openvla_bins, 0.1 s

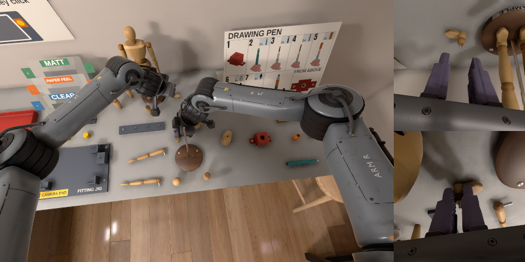R -77 8 771, -37 38 85, 12 93 -36, 13. L -114 -165 763, 14 -11 98, -95 -28 11, 28. Base. Camera 1530, 0 -36 -93

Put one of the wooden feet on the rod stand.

131 128 119 128 128 128 1 128 128 128 128 128 128 77 128 128 128
